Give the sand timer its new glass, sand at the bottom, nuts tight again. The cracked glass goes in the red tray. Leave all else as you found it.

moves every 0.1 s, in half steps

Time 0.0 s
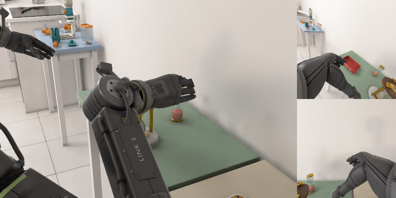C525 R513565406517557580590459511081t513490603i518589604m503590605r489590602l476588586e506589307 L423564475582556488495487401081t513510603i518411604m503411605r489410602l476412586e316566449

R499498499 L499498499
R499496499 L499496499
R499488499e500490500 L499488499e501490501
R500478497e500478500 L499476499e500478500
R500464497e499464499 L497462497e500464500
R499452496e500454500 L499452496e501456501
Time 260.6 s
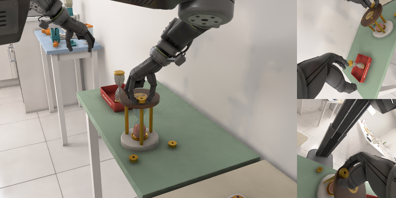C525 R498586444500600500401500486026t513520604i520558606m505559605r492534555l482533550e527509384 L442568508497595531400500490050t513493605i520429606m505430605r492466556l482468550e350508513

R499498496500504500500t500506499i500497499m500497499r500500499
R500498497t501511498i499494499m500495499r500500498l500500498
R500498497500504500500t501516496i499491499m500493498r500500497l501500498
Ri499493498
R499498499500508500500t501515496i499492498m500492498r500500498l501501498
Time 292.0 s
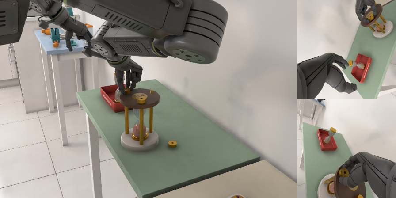C525 R486585459500600501547499588020t512523604i520556605m505555604r491535547l482535543e523524380 L442568508497595531400500490050t513493605i520429606m505430605r492466556l482468550e350508513

hold
hold
Rt501508498i499496499m500498499
R499498499500492500500t499500500i500500501m500501500
R500498500500464500500t500499500i500501500
R501498499500428500500t500499500i500502500m500502500e520452475
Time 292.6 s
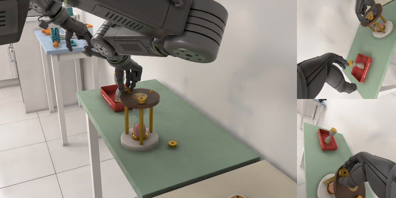C525 R486585459500600500542500591023t512521605i520557606m505556604r491535547l482535543e523524380 L442568508497595531400500490050t513493605i520429606m505430605r492466556l482468550e350508513

R503498497500398500500t500499500i500502500m500502500
R503498497499382501500t500498500i500503500m500503500
R500498497500386503500t500495500i500504500m500504501r500500502l500500501e522396526
R500498497501398501500i500504500m500504501r500499503l500498505
R499496499501414501500r500499506e502390569
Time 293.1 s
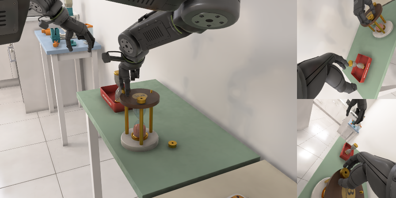C525 R486586458500600499469501595032t512517605i520562606m505561605r492535549l482534545e528507381 L442568508497595531401500490050t513493605i520429606m505430605r492466556l482468550e350508513

R500496500503426500500m501502500l500499502e494416566
R503496500501434499500l501500501
R501496499501434499500r500500502l501500501
R499496499500418500500
R496496496500394503500r500500502l500500501
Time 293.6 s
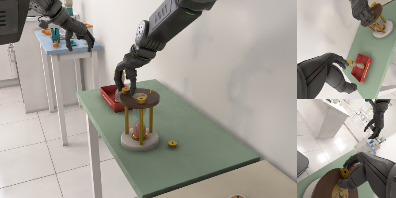C525 R486586459502600499426502567035t512515605i520563606m506563605r492534554l482533548e527500388 L442568508497595531400500490050t513493605i520429606m505430605r492466556l482468550e350508513

R497496497501376504500l500500502e479566542
R496496498501366504500
R496498501500370503500e462522588
R497500500499378501500e458508592
R499500499500410500500
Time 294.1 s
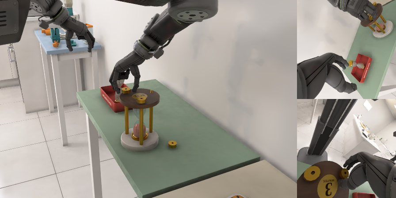C525 R486585459500600500401500485035t512515605i520563606m506563605r492534556l482533550e521509400 L442568508497595531401500490050t513493605i520429606m505430605r492466556l482468550e350508513

R500500497500446500500
hold
hold
hold
hold
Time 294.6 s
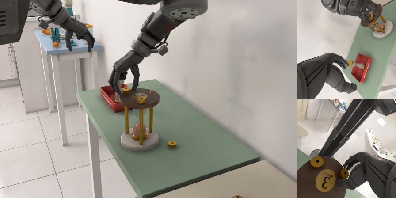C525 R486586459499600500407499463035t512515605i520563606m506563605r492534556l482533550e519510405 L442568508497595531400500490050t513493605i520429606m505430605r492466556l482468550e350508513

hold
R499498499t500502500i500498500m500499500
R499498499500502500500t500507500i500494500m500494500
R499498499500504500500t500511500m500490500
Rt500505500i500494500m500495500
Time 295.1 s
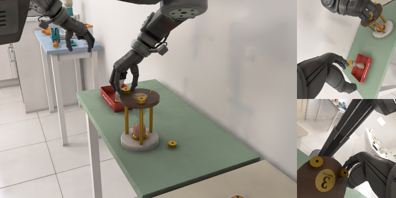C525 R486585459500600500407500463024t512521605i520558606m506557605r492534556l482533550e519509406 L442568508497595531400500490050t513493605i520429606m505430605r492466556l482468550e350508513

R500500497500504500500t500499500i500494500m500495500
Rt501506498i500497499m500498499
R500500497501504499500t501513496i499496498m499495498r500500497l500500498
R500500497501508499500t502519495i499494498m499493497l501500498
R500498497500536500500t501517495i499493498l501500498
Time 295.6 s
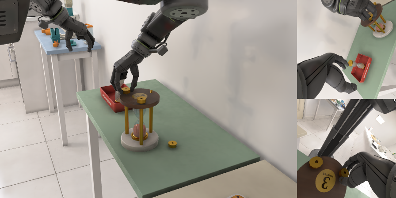C525 R486586459500600500406500466020t513523604i520556605m505555605r492534553l482533549e519510405 L442568508497595531401500490050t513493605i520429606m505430605r492466556l482468550e350508513

R499498496500568500500i499492498m500493497r500500498l501500498e524492455
R499496496500600500500r500500498
R497496494500618500500r500500498l500500498
R499496496501624501500r500500498l500500498e532466426
R499496496501622501500
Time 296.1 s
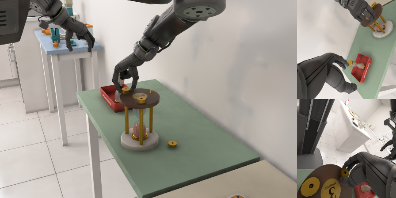C525 R486586459501600499405501530019t511523604i520555605m505555605r492534551l482533546e525506392 L442568508497595531400500490050t513493605i520429606m505430605r492466556l482468550e350508513

R499498496503608500500t504516496r500500498l500501498e515440472
R500498497503592500500e507444490
R500498497501574501500e504470490
R499498499503562503500m500492497r500501499l500501499e505514473 Le507496502
R501498499500556503500
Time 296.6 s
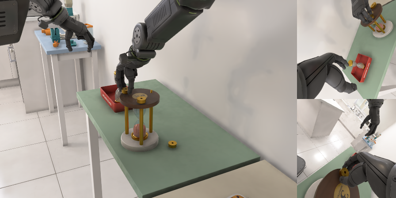C525 R486586459501600499442501582020t512524604i520556605m505555605r492534548l482534544e527498387 L442568508497595531401500490050t513493605i520429606m505430605r492466556l482468550e350508513

R501498499501556501500
R501498499501562499500
R501498499501572499500r500501499
R500498500501590499500
R500498500501604499500
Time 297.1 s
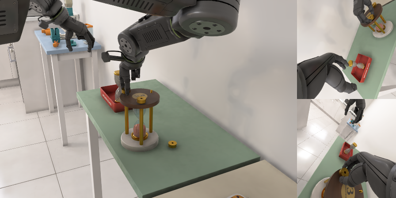C525 R486586459500600499485501599019t512523605i520556605m505555605r492536547l482535543e527513377 L442568508497595531400500490050t513493605i520429606m505430605r492466556l482468550e350508513

R500498500503612500500e474576511
R499498499504606499500
R500498500504576499500
Re488518522
hold
